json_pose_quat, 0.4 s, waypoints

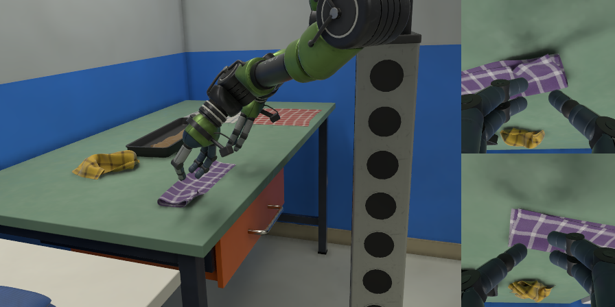R 265 -107 879, 45 11 -89, -26 97 -1, 22, tips 0 -20 146, 12 18 147, -12 19 147. L 299 157 880, 41 -21 -89, 47 88 1, 22, tips 0 20 145, 12 -19 147, -12 -19 147. Base. Camera -69 1060 1204, 27 -92 -28, -96 -27 -5
{"right": {"position": [0.265, -0.107, 0.879], "rotation": [0.237, -0.126, 0.963, 0.027], "gripper": 0.022, "thumb": [0.000, -0.020, 0.146], "index": [0.012, 0.018, 0.147], "middle": [-0.012, 0.019, 0.147]}, "left": {"position": [0.299, 0.157, 0.880], "rotation": [0.233, 0.236, 0.942, -0.055], "gripper": 0.022, "thumb": [0.000, 0.020, 0.145], "index": [0.012, -0.019, 0.147], "middle": [-0.012, -0.019, 0.147]}, "base": [0.000, 0.000, 0.000]}

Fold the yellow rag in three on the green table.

{"right": {"position": [0.270, -0.106, 0.881], "rotation": [0.234, -0.124, 0.964, 0.034], "gripper": 0.030, "thumb": [0.000, -0.025, 0.146], "index": [0.012, 0.023, 0.147], "middle": [-0.012, 0.024, 0.147]}, "left": {"position": [0.302, 0.156, 0.881], "rotation": [0.231, 0.228, 0.944, -0.055], "gripper": 0.030, "thumb": [0.000, 0.025, 0.145], "index": [0.012, -0.024, 0.147], "middle": [-0.012, -0.023, 0.147]}}
